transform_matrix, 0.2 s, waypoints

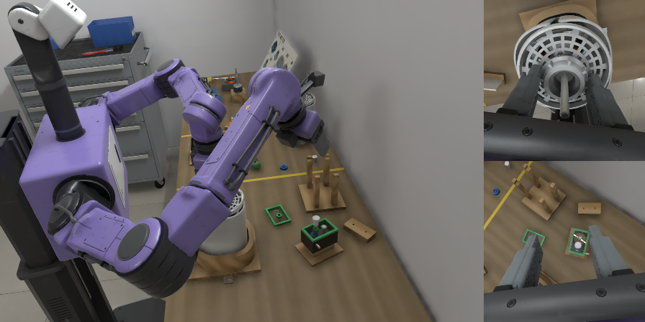R 566 -238 330, 48 32 -82, 56 -83 0, 58. L 359 -167 209, 1 -1 -100, -56 -83 0, 56. Base. Camera 268 -883 763, 18 82 -55, 96 -27 -9
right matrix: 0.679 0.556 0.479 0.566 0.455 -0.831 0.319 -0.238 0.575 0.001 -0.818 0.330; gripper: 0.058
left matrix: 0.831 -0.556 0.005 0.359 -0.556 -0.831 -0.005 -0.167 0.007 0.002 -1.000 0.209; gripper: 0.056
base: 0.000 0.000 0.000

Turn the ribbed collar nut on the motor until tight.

right matrix: 0.679 0.556 0.479 0.566 0.455 -0.831 0.319 -0.238 0.576 0.001 -0.818 0.330
left matrix: -0.125 -0.992 0.007 0.359 -0.992 0.125 -0.001 -0.166 0.001 -0.007 -1.000 0.207; gripper: 0.046
